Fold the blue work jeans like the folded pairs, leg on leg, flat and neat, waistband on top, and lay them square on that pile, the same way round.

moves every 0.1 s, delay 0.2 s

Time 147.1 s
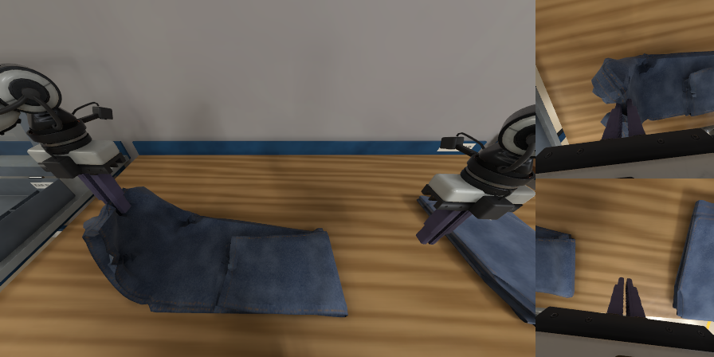C540 R592594308500600500600500497006e637534248 L412585319501600499600499495011e374537258 E500540

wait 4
L501499500
L504495500
L507491500500501501500
L509489500e504492506
L509489500500500501500
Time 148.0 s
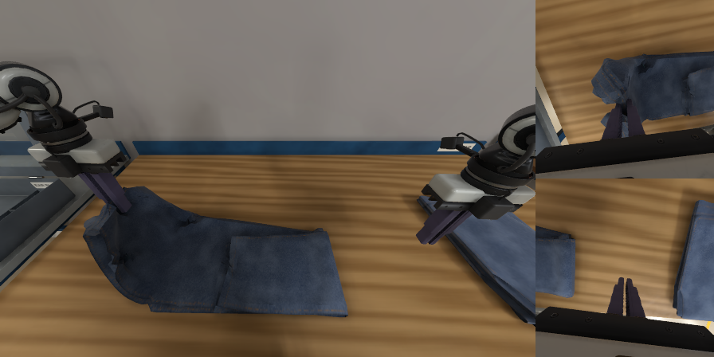C540 R592594308500600500600500497006e637534248 L413583319501600499600499495011e374537258 E500540

L510487500
L512487499500500501500
L513486499
L514485500501500501500e505487506
L516485500e507481507
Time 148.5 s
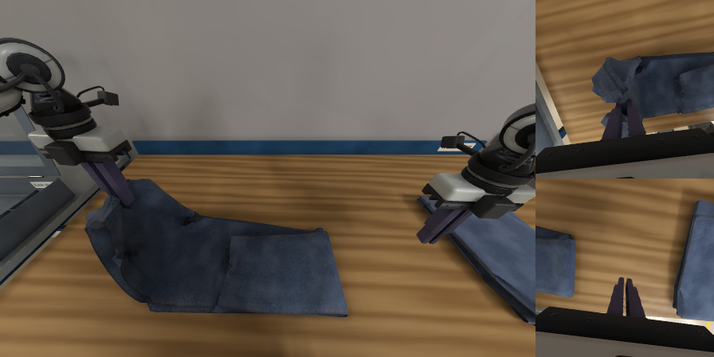C540 R592593308500600500600500497006e637534248 L419577319499600499600501495011e376533262 E500540

L518484499500500501500e509481509
L520484499500500501500e511481510
L523485499500500502500e512480510
L526487499e514478510
L528488499500500501500e516479511
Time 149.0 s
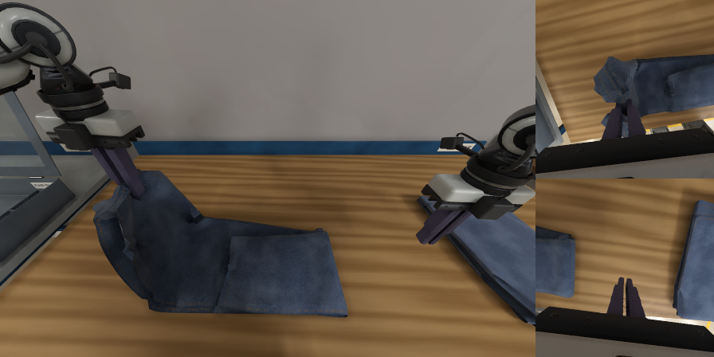C540 R592594308500600500600500497006e637534248 L429569319497600500600503495011e381525267 E500540

L531491499501500502500e518478511
L533495498e521480513
L537497498500500502500
L540497498500500502500
L543498498501500503500
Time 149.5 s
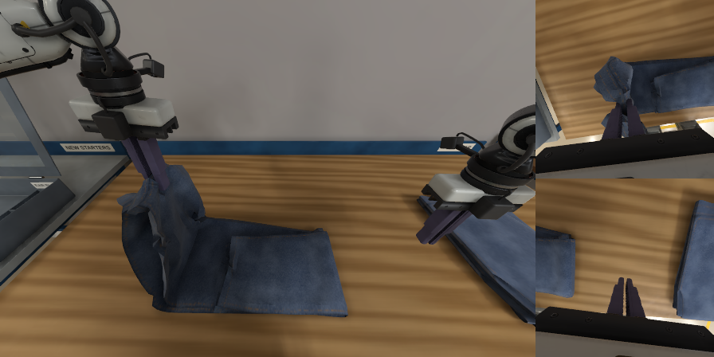C540 R592594308500600500600500497006e637534248 L445564319493600500600507495011e390513274 E500540

L545498498501501503500
L545499498500501502500
L544501498500500502500
L543507498
L542513498501500501500
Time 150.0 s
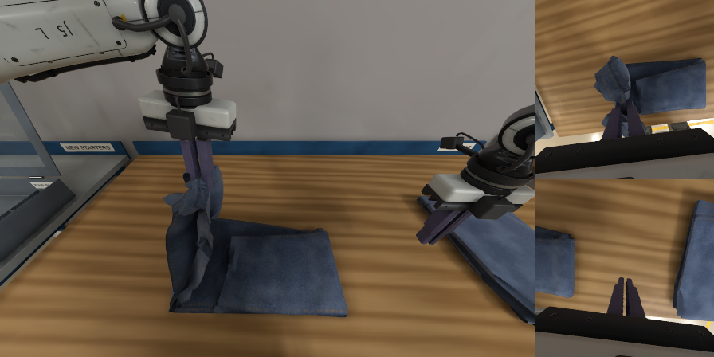C540 R592594308500600500600500497006e637534248 L469564318488599500599512494011e408508285 E500540

L540520498501500502500e537501511
L540524498e538503510
L538526498500500501500
L536526498500500501500
L535525498
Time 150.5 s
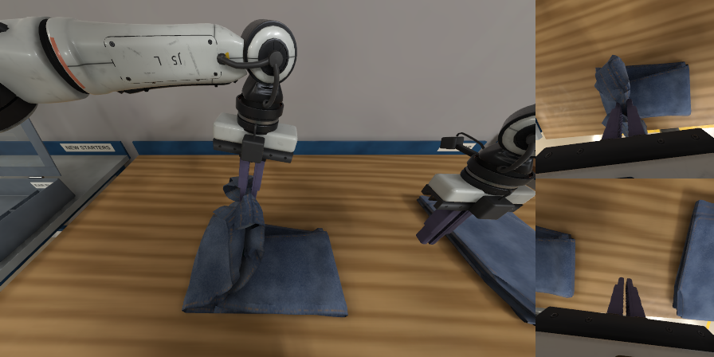C540 R592594308500600500600500497006e637534248 L492574317484599501599516495011e430508293 E500540

L533525498
L531526499
L530526499
L527525499
L524524498
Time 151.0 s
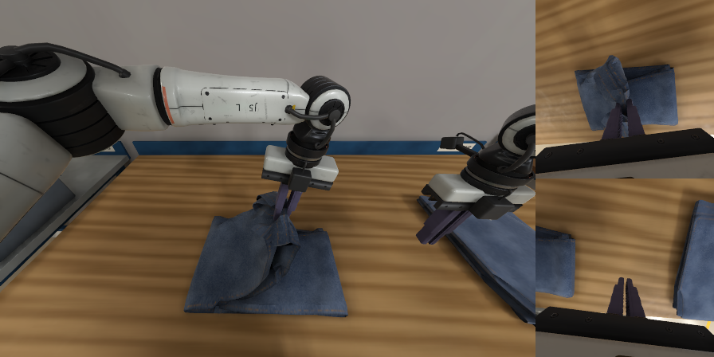C540 R592594308500600500600500497006e637534248 L510589317483599500598517495011e448516296 E500540

L520521499e521516500
L516519499e516516500
L513516499e514514500
L510514500e512509499
L508512500e511507499
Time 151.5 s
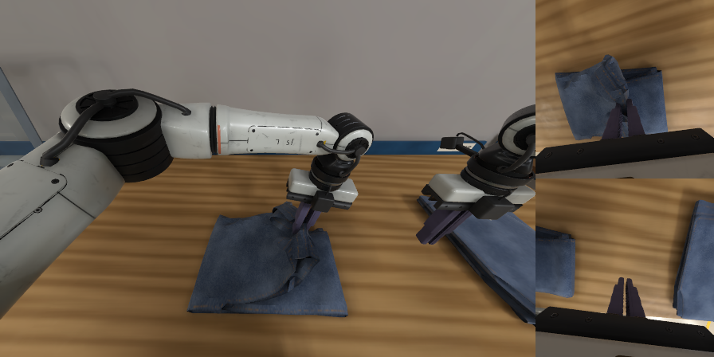C540 R592594308500600500600500497006e637534248 L522601316483599500598517495011e460524297 E500540

L507511499
L506510499
L505509500
L505507500
L504507500
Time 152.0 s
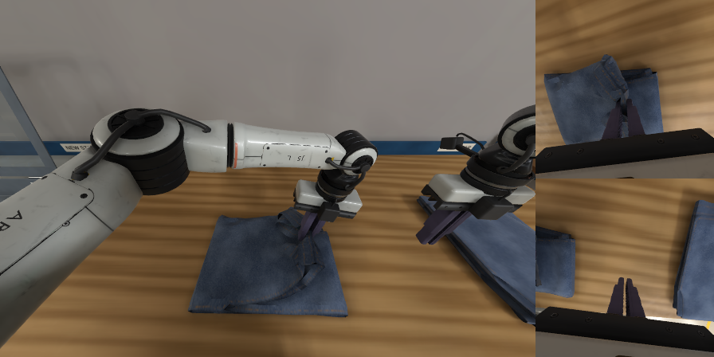C540 R592594308500600500600500497006e637534248 L526608316483599501598517495011e465529296 E500540

hold
hold
hold
L500499500500500501500
hold
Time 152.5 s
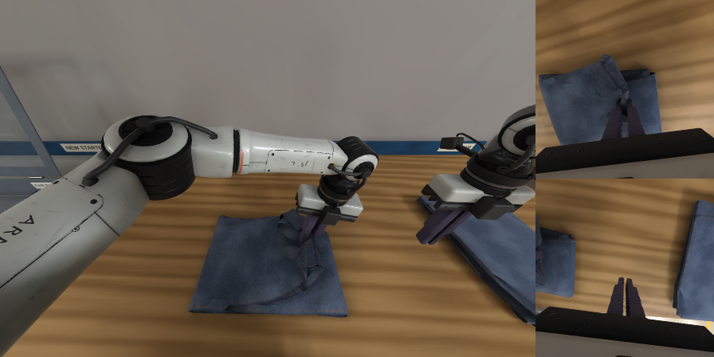C540 R592594308500600500600500497006e637534248 L527610316483599501598517495011e467531296 E500540

hold
hold
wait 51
L501503499500500498500
L502506499500500497500
L503509498500500496500
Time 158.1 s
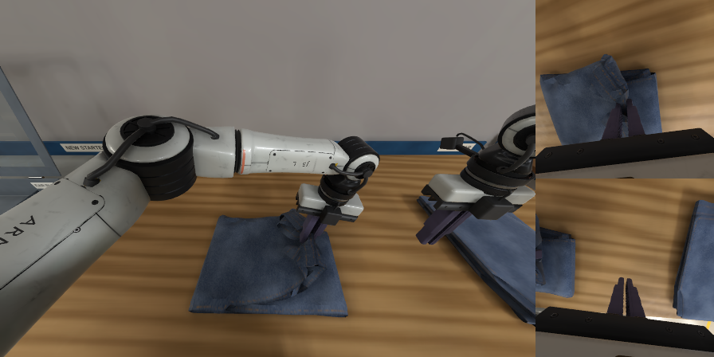C540 R592594308500600500600500497006e637534248 L527610316483599501598517495011e467531296 E500540

L504510498500500494500
L503509498499500494500
L502507498499500496514
L502504499
hold
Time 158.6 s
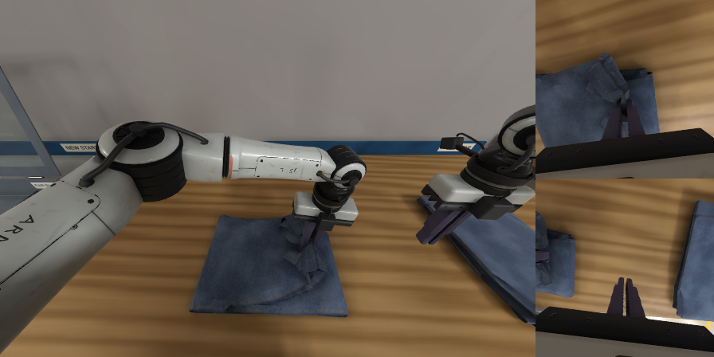C540 R592594308500600500600500497006e637534248 L528615316491600500600509495011e463533297 E500540

hold
hold
L500500500500500500497
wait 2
L500500500500500500509
hold
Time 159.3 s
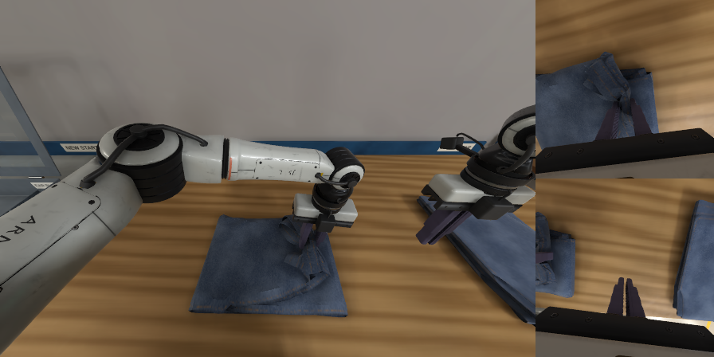C540 R592594308500600500600500497006e637534248 L529616315492600500600508495025e463534297 E500540

L500500500500500500510
hold
hold
hold
L500500500500500499500
L504501499500500498500
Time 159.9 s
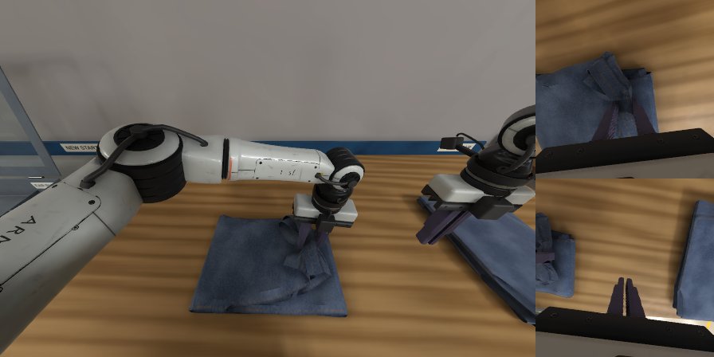C540 R592594308500600500600500497006e637534248 L529616315492600500600508495032e463534297 E500540

L509503499500500496500
L512504500500500495500
L511504500499500495500
L512503499499500494500
L513502499500500494500
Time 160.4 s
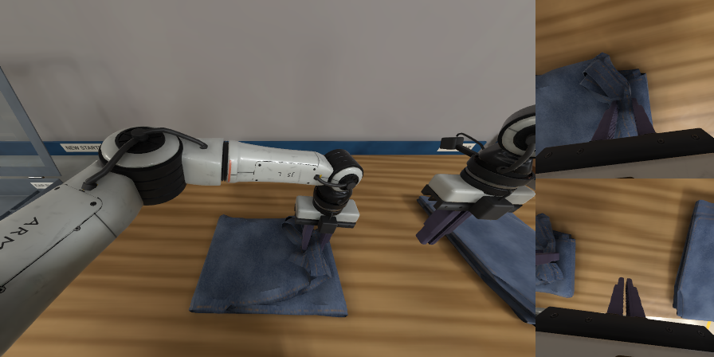C540 R592594308500600500600500497006e637534248 L532617315498600500600502495032e462535297 E500540

L514501499500500495500
L515500499500500495500
L516500499500500494500
L517501499499500493500
L519501499499500493500
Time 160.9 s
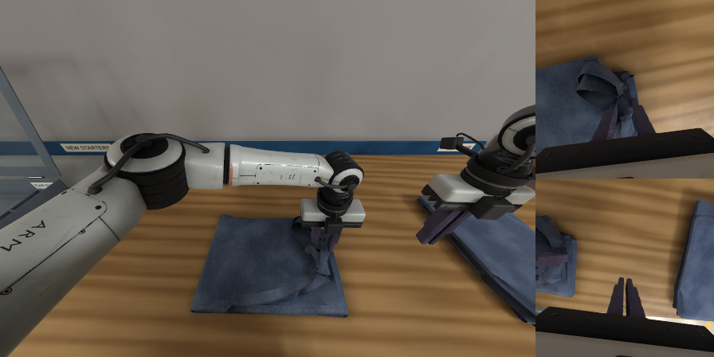C540 R592594308500600500600500497006e637534248 L540618315508600500600492495032e462537297 E500540

L519500499500500494500
L520499499500500493500
L520499499500500493500
L520499499499500494500
L519499499499500494500
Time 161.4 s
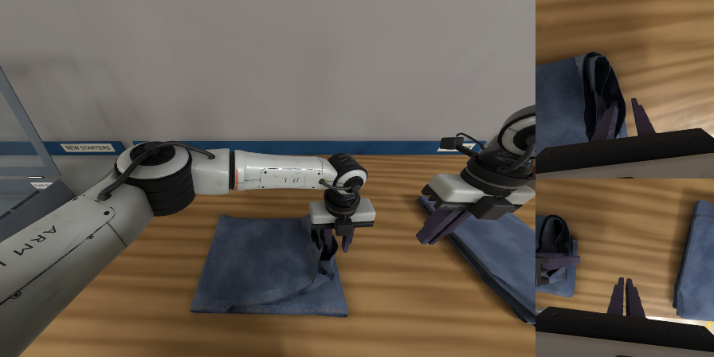C540 R592594308500600500600500497006e637534248 L550617315520598499598480495032e464540297 E500540

L518499499500500493500
L517499500500500493500
L515499500500500494500
L513498500500500494500
L510496499500500494500
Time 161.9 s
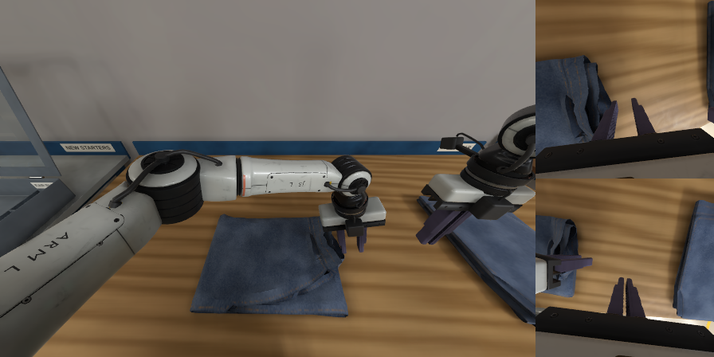C540 R592594308500600500600500497006e637534248 L560617314532595498595468495032e467543296 E500540

L508494500500500495500
L507491501499500496500
L506489500499500496500
L503493500
hold
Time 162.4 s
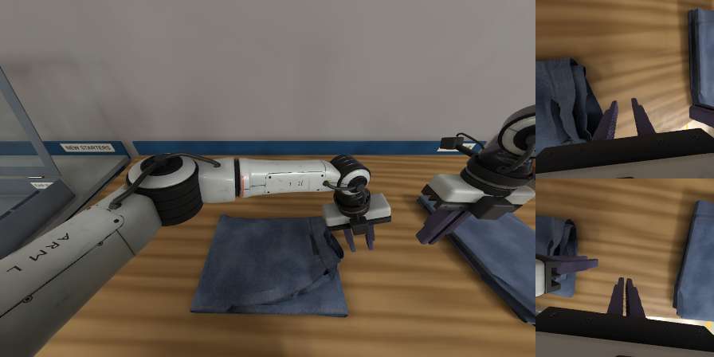C540 R592594308500600500600500497006e637534248 L565614314540591498591459495032e466544296 E500540

hold
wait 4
L494484500500500501500
L488469500500500503500
L484465501501500503500
L482470501500500503500
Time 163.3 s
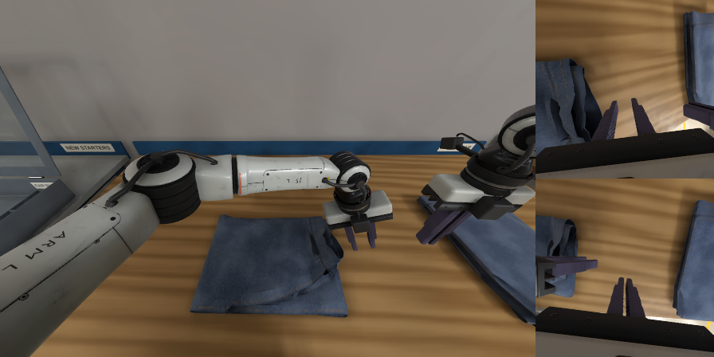C540 R592594308500600500600500497006e637534248 L565610314541591498591459495032e464542297 E500540

L480477500500500504500
L477483500500500505500
L474486501500500505500
L471487501500500505500
L467489500500500506500
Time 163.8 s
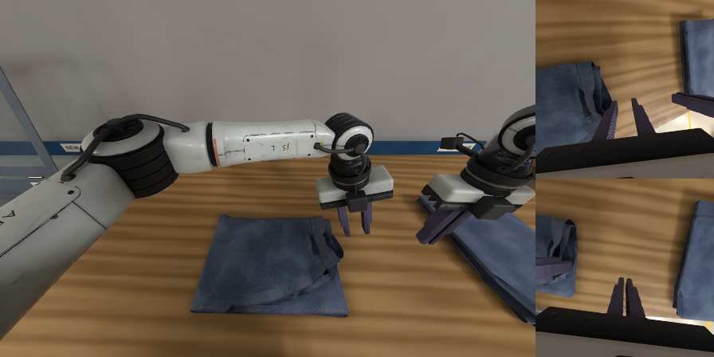C540 R592594308500600500600500497006e637534248 L554595314535594499594465495032e458532298 E500540

L464490500500500506500
L461491500500500506500
L458492500500500506500
L455494500500500506500
L452495500500500506500
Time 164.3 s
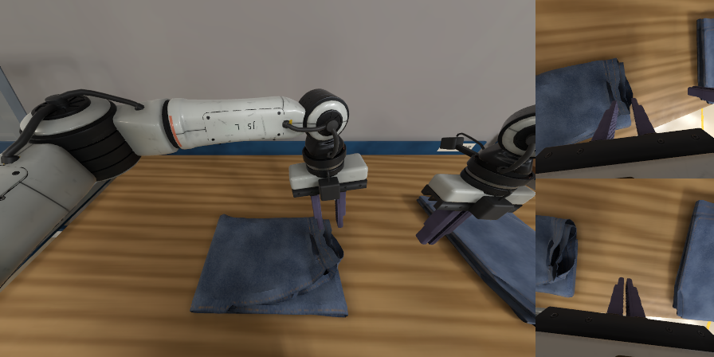C540 R592594308500600500600500497006e637534248 L536589314525597499597475495032e445526299 E500540

L449497499500500507500
L451498499500500506500
L470499500500500504500
L490500500
hold
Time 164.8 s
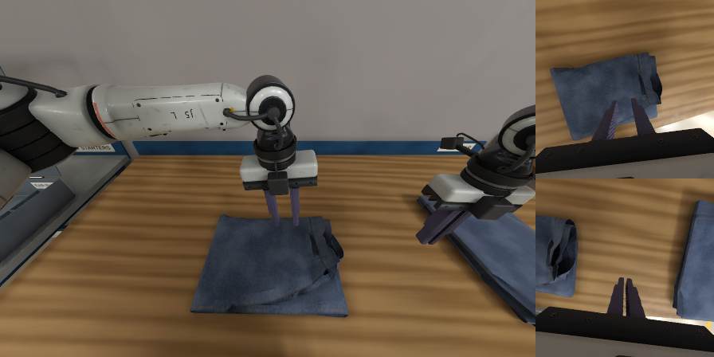C540 R592594308500600500600500497006e637534248 L509586313515599500599485495032e426522296 E500540

L501500500
B499500500
B491500500
B476500500
B461500500
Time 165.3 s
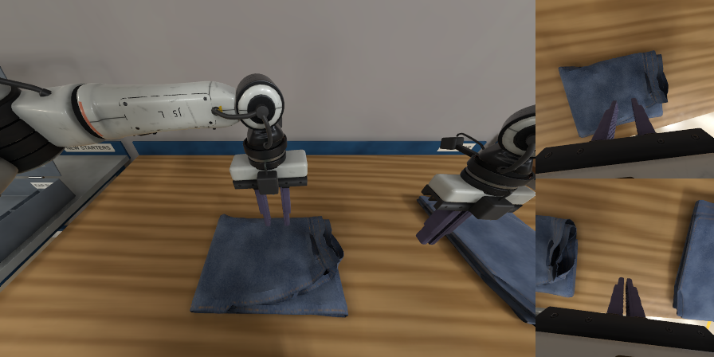C540 R592594308500600500600500497006e637534248 L507586313513599500599487495032e425522296 E500540

B451500500
B449500500
B455500500
B467500500
B483500500
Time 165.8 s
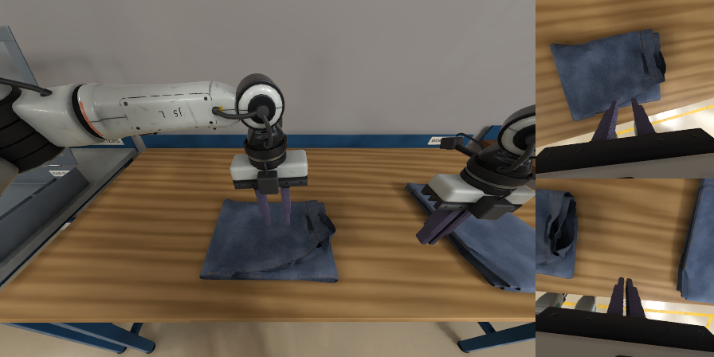C540 R592594308500600500600500497006e637534248 L507586313513599500599487495032e425522296 E500540

hold
hold
hold
hold
hold
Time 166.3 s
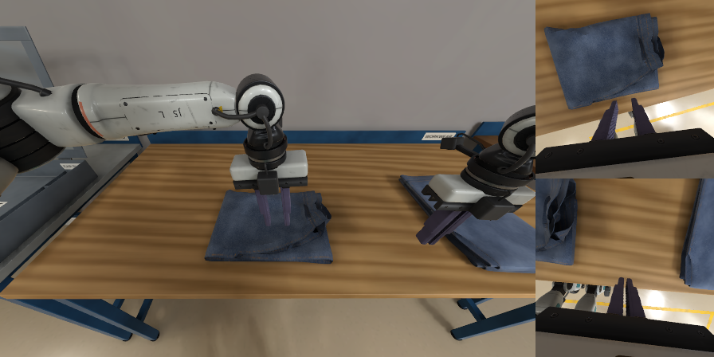C540 R592594308500600500600500497006e637534248 L507586313513599500599487495032e425522296 E500540

hold
R488500508500506500500 L495502505500506500500
R476500516500513500500 L489504510501512501500
R472501519500515500500 L486505512501514501500
R473501518500514500500 L487505511501515501500
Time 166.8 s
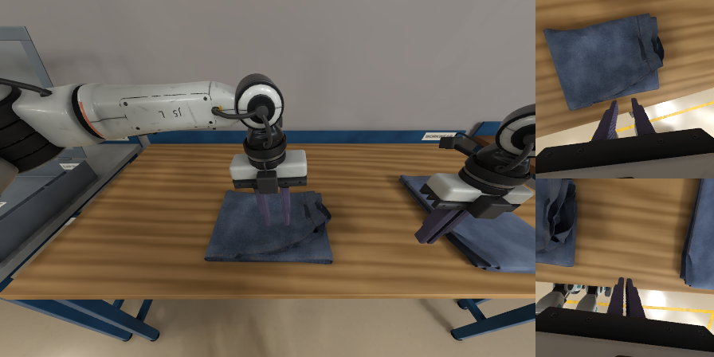C540 R590594309500600500600500493006e636534250 L506586314513599499599487492032e424522296 E500540

R474501517500514500500 L488505511501515501500
R474501517500515500500 L489505511501514501500
R475501517501515500500 L489505510501514501500
R476501517501514500500 L489505510501515501500
R477502516500514500500 L489506510501515501500
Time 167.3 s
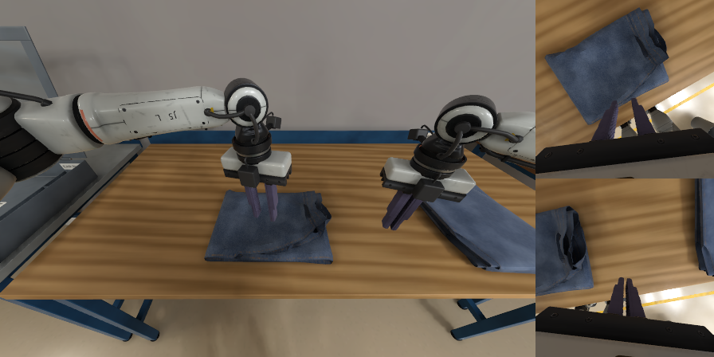C540 R575594318500600499594499466006e628532266 L499589320511599498593489465032e421526296 E500540

R477502515500515500500e483494520 L489506509501514501500
R478502514501515500500 L490506509502514501500
R479502514501514501500 L490506509502514501500
R480503513500514501500 L491506508501514501500
R480503513500515500500 L491506508501514501500
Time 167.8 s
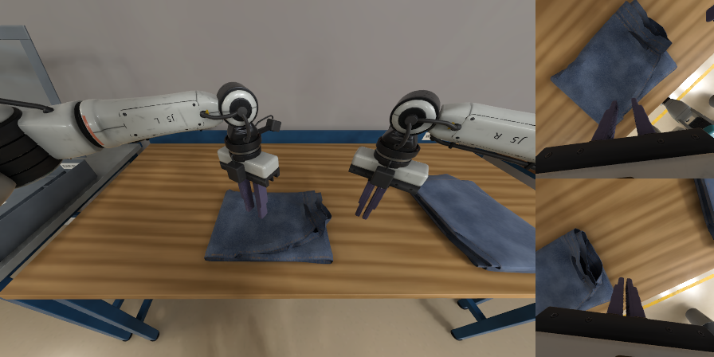C540 R562595327501600500581499441006e619529278 L493592325508600497580492440032e419528296 E500540

R481503512500515500500 L491506508501514501500
R482503512501514500500 L492506507501515501500
R483504511501514500500 L493506507501515501500
R483504510500515500500 L493506507501514501500
R484504509500515500500 L493507506501514501500
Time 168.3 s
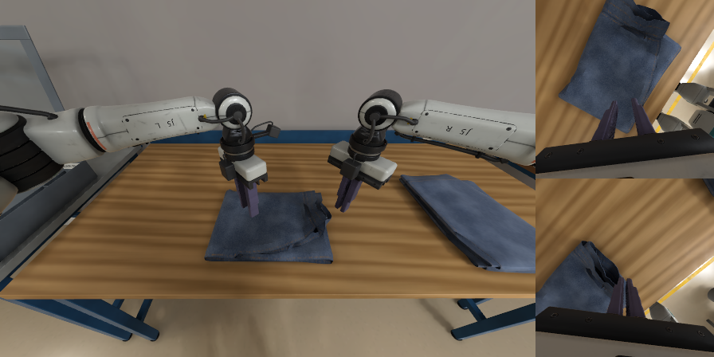C540 R551596334500600500561500421006e609529286 L488595329506600497560494420032e418530296 E500540

R485503509500514500500 L494507505501514501500
R486503508500514500500 L495507505501514501500
R486504507501515500500 L495507504501514501500
R487505507501515500500 L496507504501515501500
R489504506500514500500 L497507504501515501500
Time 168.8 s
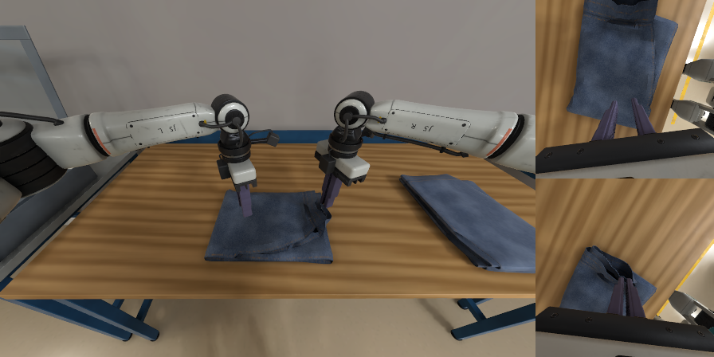C540 R542598339500600499537499407006e601530292 L485599333503600498536497407032e418532296 E500540

R490504505500514501500 L498507503501514501500
R490505504500514501540 L498507502501514501540
R491505503500514500540 L498507501501514501540
R492504502500514500540 L498507501501513501540
R492505502501509500540 L499507500501508500540
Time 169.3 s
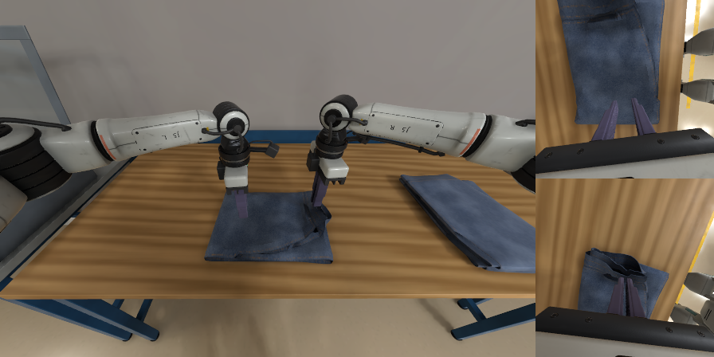C540 R536601341500600499509500400006e595531295 L483603334501600499509499400032e418534296 E500540

R493506502501503500540 L500507500501503500540
R493507501500500500540 L500508500500500500540
R494508501500499500529 L500508500500500500540
R494510501 L500508500500500500540
R494510500500500500500 L500508500500500500539
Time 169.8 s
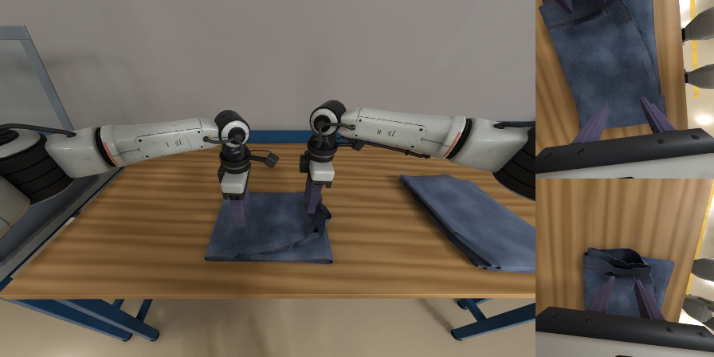C540 R532604342500600500496500400046e591532297 L482607335500600500496500400072e418536296 E500540

R494511501 L500509500
R495512501 L500509500
R497512500 L500509500
R497512500 L500509500
R497512500 L500509500
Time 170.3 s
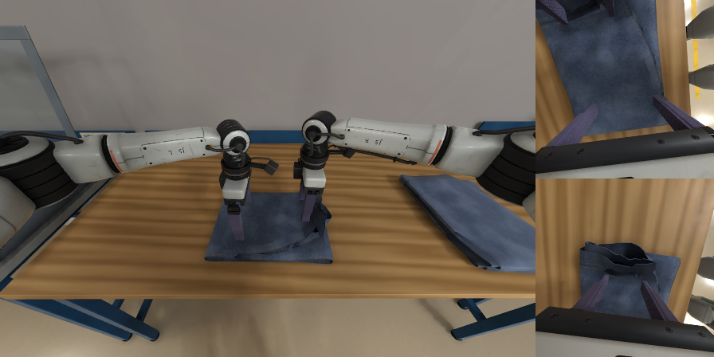C540 R529610343500600500496500400075e588535298 L482612335500600500496500400128e418538296 E500540

R498512500 L500508500
R500507500 L500505500
R500502500
hold
hold
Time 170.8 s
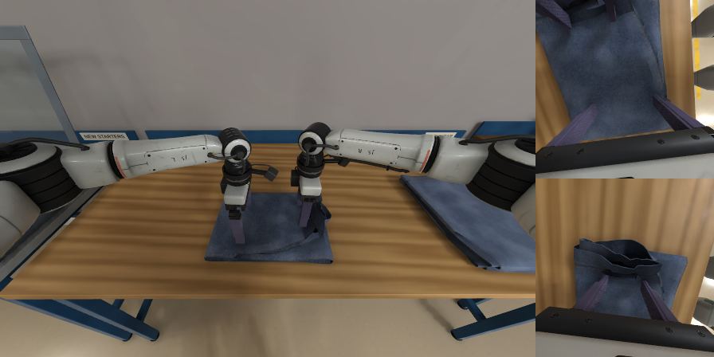C540 R528616343500600500496500400075e587538298 L482616335500600500496500400128e418540296 E500540

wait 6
R500501500 L500501500
R500503500 L500503500
R500504500 L500504500
R500504500 L500504500
R500504500 L500503500e500497500
R500503500 L500503500
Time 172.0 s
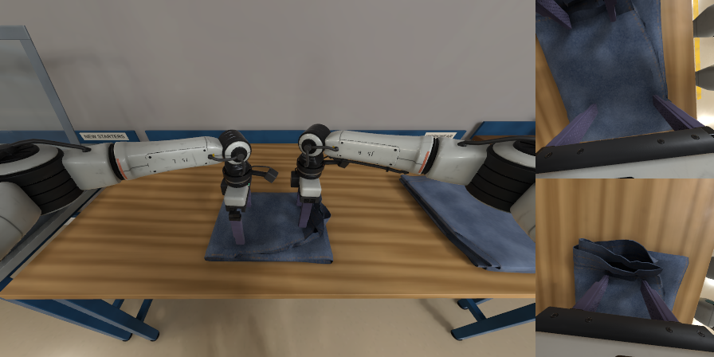C540 R528617343500600500496500400075e587538298 L482617335500600500496500400128e418541296 E500540

R500503500 L501503500
R500504500 L500504500
R500504500 L500503500
R500504500 L500503500
R500504500 L500504500
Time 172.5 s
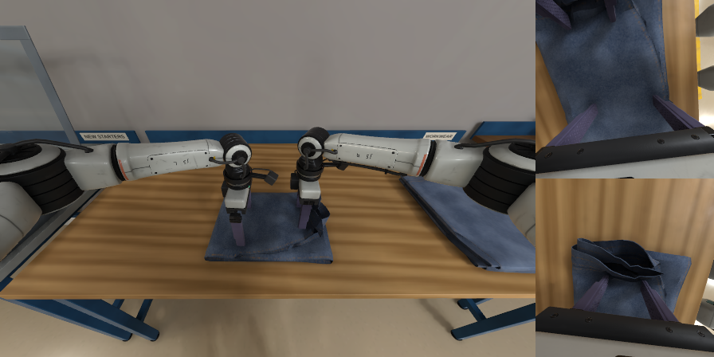C540 R527619343500600500496500400075e587539298 L482619335500600500496500400128e419541296 E500540

R500504500 L500504500
R500503500 L500504500
R500503500 L500504500
R500504500 L500504500
R501505500 L500504500
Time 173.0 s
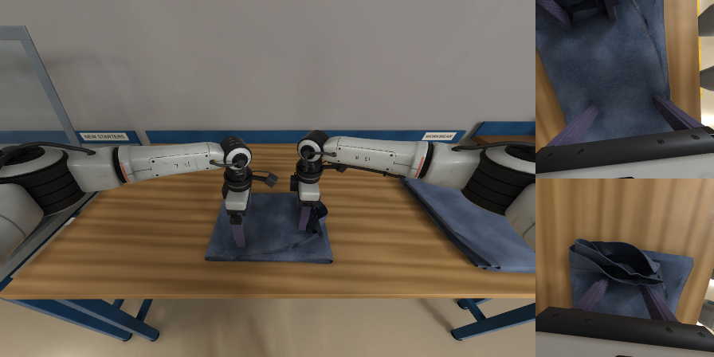C540 R527621343500600500496500400075e587540299 L482621335500600500496500400128e419542296 E500540

R501505500 L500505500
R500505500 L500506500
R500506500 L500506500
R501500501 L500500500
hold
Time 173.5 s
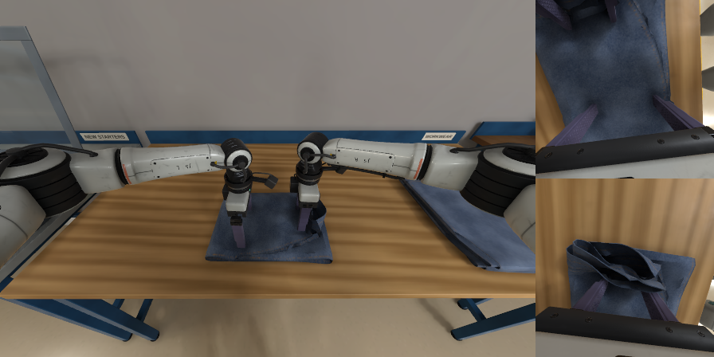C540 R527622343500600500496500400075e587541299 L482622335500600500496500400128e419543297 E500540

hold
R500502500
hold
hold
hold
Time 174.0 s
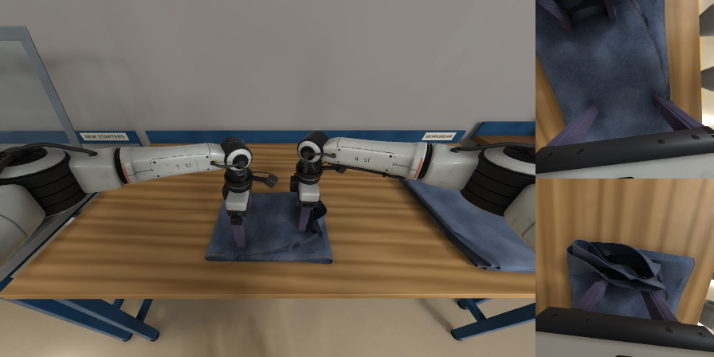C540 R527621343500600500496500400075e587541299 L482621335500600500496500400128e419542297 E500540

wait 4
R501503501
L500503500
R501503500
R503504500
R507504500
R510503500
R511504500
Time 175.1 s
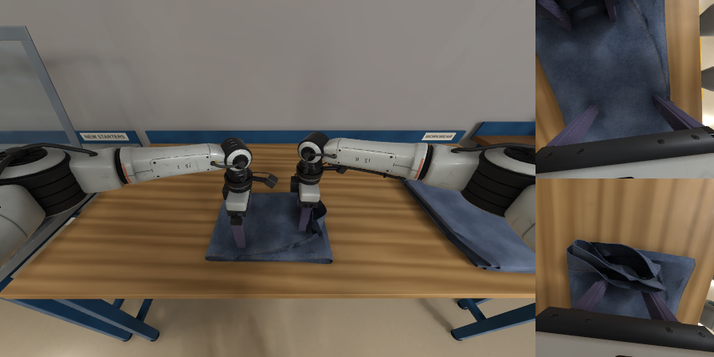C540 R528622343500600500496500400075e587541299 L483621335500600500496500400128e419542297 E500540

R511504500
R513504500 L499503500
R515505499
R516505499
R516505500
